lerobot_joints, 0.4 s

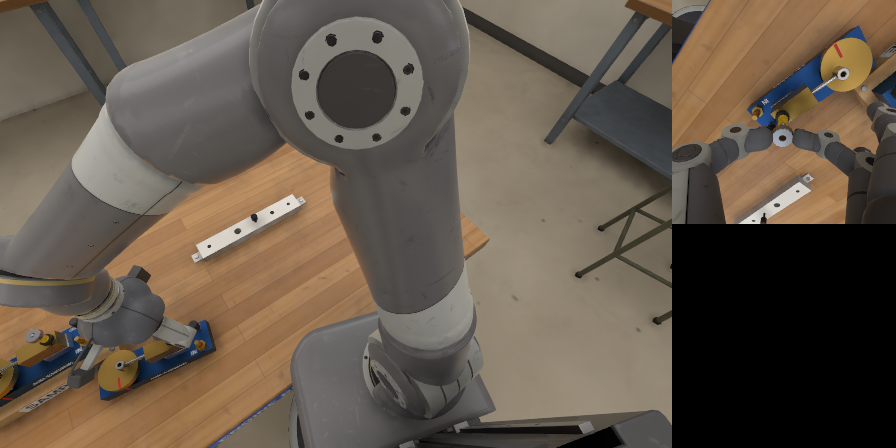R joints -20 16 51 120 -32 59 5, 238 397 116, 0 0 -100, 50 87 0, 19, tips 0 -24 158, 30 100 174, 0 19 160, -30 100 174. Torso joints 745. Base. Camera 7 138 720, 51 -15 -85, -28 -96 0
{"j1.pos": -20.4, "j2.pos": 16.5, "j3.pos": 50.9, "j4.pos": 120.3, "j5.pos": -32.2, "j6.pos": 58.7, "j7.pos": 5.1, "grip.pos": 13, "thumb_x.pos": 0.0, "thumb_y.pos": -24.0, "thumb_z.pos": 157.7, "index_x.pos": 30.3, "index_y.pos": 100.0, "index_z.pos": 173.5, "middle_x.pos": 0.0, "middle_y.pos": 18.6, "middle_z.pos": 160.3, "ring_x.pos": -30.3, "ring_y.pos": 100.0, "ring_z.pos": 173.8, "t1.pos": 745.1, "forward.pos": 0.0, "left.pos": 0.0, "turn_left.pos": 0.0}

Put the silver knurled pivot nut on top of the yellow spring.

{"j1.pos": -19.7, "j2.pos": 18.0, "j3.pos": 52.0, "j4.pos": 120.9, "j5.pos": -34.0, "j6.pos": 57.4, "j7.pos": 7.4, "grip.pos": 3, "thumb_x.pos": 0.0, "thumb_y.pos": -21.4, "thumb_z.pos": 156.6, "index_x.pos": 30.3, "index_y.pos": 100.6, "index_z.pos": 173.5, "middle_x.pos": 0.0, "middle_y.pos": 13.9, "middle_z.pos": 158.5, "ring_x.pos": -30.3, "ring_y.pos": 99.7, "ring_z.pos": 173.9, "t1.pos": 745.3, "forward.pos": 0.0, "left.pos": 0.0, "turn_left.pos": 0.0}
